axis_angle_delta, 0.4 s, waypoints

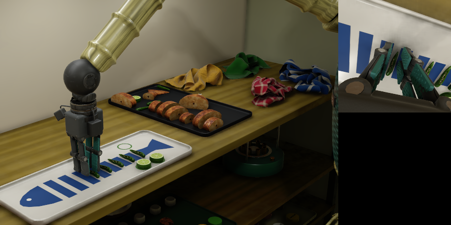R 796 135 29, 0 0 -100, -53 -85 0, 21. Base. Camera 353 1331 656, 18 -92 -36, -98 -19 0

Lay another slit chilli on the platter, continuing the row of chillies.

position: -0.2 -2.2 2.8; rotation: 0.02 0.09 1.00 2.2
base: 0.0 0.0 0.0
